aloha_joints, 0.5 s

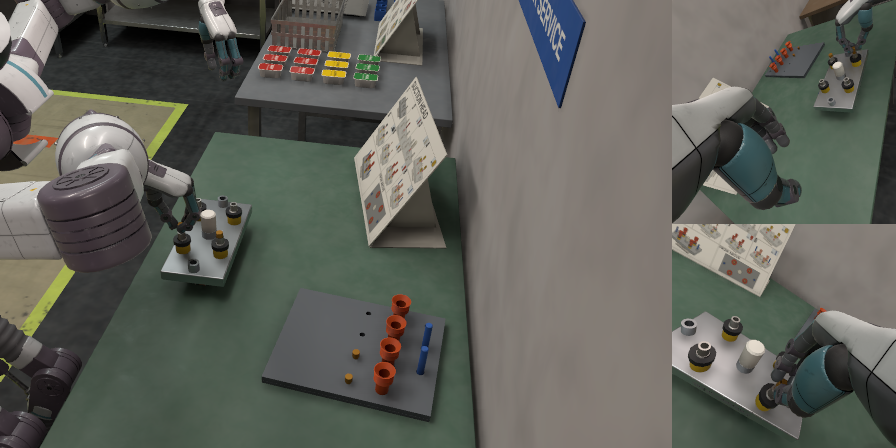R joints 140 15 -99 139 61 -92 122, 475 126 147, 9 7 -99, 99 8 9, 1, tips 22 48 152, 35 71 155, 8 67 154. L joints 105 109 -53 110 126 -79 -39, 452 578 303, 0 0 -100, -71 71 0, 50, tips 21 -23 153, 30 -93 155, 6 -94 154. Torso joints 375. Base. Camera 888 -952 981, -6 81 -59, 99 12 6
[1.825, 1.907, -0.929, 1.919, 2.203, -1.370, -0.688, 0.42, 0.021, -0.023, 0.153, 0.030, -0.093, 0.155, 0.006, -0.094, 0.154, 2.445, 0.265, -1.728, 2.422, 1.058, -1.614, 2.134, 0.01, 0.022, 0.048, 0.152, 0.035, 0.071, 0.155, 0.008, 0.067, 0.154, 0.375, 0.000, 0.000, 0.000]

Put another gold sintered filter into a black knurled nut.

[1.825, 1.907, -0.929, 1.920, 2.203, -1.371, -0.688, 0.41, 0.021, -0.023, 0.153, 0.030, -0.093, 0.155, 0.006, -0.094, 0.154, 2.429, 0.259, -1.745, 2.424, 1.033, -1.617, 2.144, 0.00, 0.023, 0.057, 0.150, 0.033, 0.065, 0.152, 0.008, 0.065, 0.153, 0.375, 0.000, 0.000, 0.000]
